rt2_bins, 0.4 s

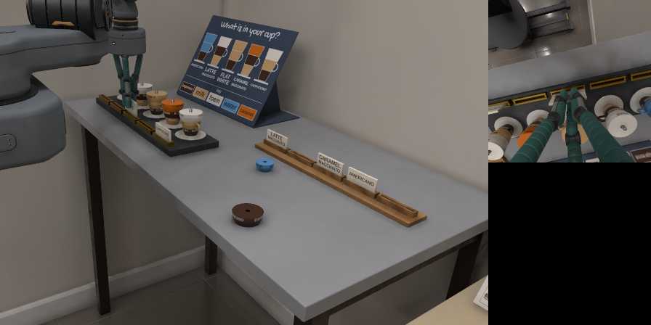R 472 473 68, 1 2 -100, -50 87 1, 10. Base. Camera -19 -727 444, 55 74 -39, 81 -58 5

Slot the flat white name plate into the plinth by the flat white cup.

0 128 125 123 128 128 128 254 128 128 128
